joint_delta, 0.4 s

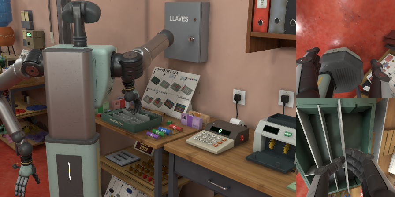R joints 110 25 -127 116 -65 -4 -143, 487 -166 866, 15 -13 -98, 74 -64 20, 0, tips 0 -8 144, 23 6 146, 0 6 146, -23 6 146. L joints 33 63 -121 99 -5 -32 -88, 134 371 508, 0 0 -100, 97 -25 0, 126, tips 0 76 145, 23 -74 147, 0 -74 147, -23 -74 147. Torso joints 711. Base. Camera -1549 -560 1518, 95 14 -26, 15 -99 0

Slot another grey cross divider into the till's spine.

R499497502509498495512500t500523487i500484492m500486494r500485492 L500500500500502500499500 B500500500
